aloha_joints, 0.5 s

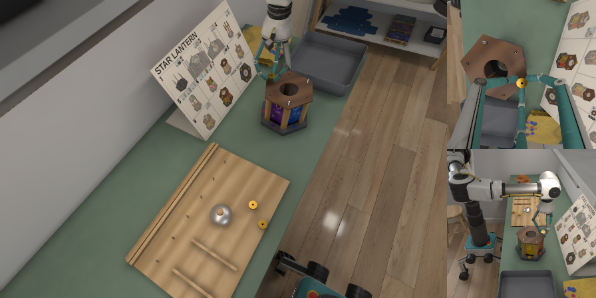R joints 82 73 -81 76 -93 89 -156, 524 -514 159, 0 0 -100, 93 -36 0, 19, tips 0 -15 199, 14 9 199, -15 9 199. Torso joints 370. Base. Camera 312 67 706, 33 -41 -85, -86 -51 -8
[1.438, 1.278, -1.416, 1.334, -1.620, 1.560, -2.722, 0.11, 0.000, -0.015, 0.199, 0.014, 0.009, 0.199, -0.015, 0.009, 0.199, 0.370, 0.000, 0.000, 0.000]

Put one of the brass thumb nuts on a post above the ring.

[1.412, 1.275, -1.394, 1.329, -1.623, 1.556, -2.206, 0.03, 0.000, -0.005, 0.196, 0.000, 0.001, 0.194, -0.001, 0.002, 0.194, 0.370, 0.000, 0.000, 0.000]
